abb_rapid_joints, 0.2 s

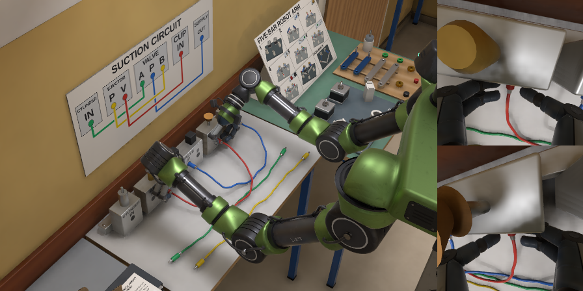R joints 5 35 73 56 -95 101, 698 -144 49, 12 27 -96, -8 -96 -28, 28, tips 0 -23 129, 12 22 130, -12 22 131. L joints -2 36 76 39 -97 104, 698 129 50, 12 1 -99, 7 -100 0, 28, tips 0 23 129, 12 -22 131, -12 -22 130. Torso joints 522. Base. Camera -97 996 1384, 41 -59 -70, -82 -57 0
T_ROB_R: MoveAbsJ [4.9,34.9,72.8,56.5,-95.4,100.7], vmax, fine, tool0;
T_ROB_R: g_MoveTo 27.8;
T_ROB_R: Set_thumb [0.0,-23.0,129.4];
T_ROB_R: Set_index [11.5,21.7,130.3];
T_ROB_R: Set_middle [-11.5,22.3,130.6];
T_ROB_L: MoveAbsJ [-2.3,36.0,75.7,39.3,-97.5,103.9], vmax, fine, tool0;
T_ROB_L: g_MoveTo 27.6;
T_ROB_L: Set_thumb [0.0,23.0,129.4];
T_ROB_L: Set_index [11.5,-21.8,130.8];
T_ROB_L: Set_middle [-11.5,-21.6,130.3];
Set_torso [521.9];
Set_base [0.0,0.0,0.0];

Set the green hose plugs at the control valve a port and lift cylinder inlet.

T_ROB_R: MoveAbsJ [3.5,29.5,86.9,50.4,-93.7,109.0], vmax, fine, tool0;
T_ROB_R: g_MoveTo 28.3;
T_ROB_R: Set_thumb [0.0,-23.6,129.1];
T_ROB_R: Set_index [11.5,21.5,130.4];
T_ROB_R: Set_middle [-11.5,22.6,131.0];
T_ROB_L: MoveAbsJ [-3.3,31.6,87.2,34.9,-96.9,110.2], vmax, fine, tool0;
T_ROB_L: g_MoveTo 27.5;
T_ROB_L: Set_thumb [0.0,23.7,129.7];
T_ROB_L: Set_index [11.5,-21.4,130.6];
T_ROB_L: Set_middle [-11.5,-21.3,130.3];
Set_base [-0.2,0.0,0.0];
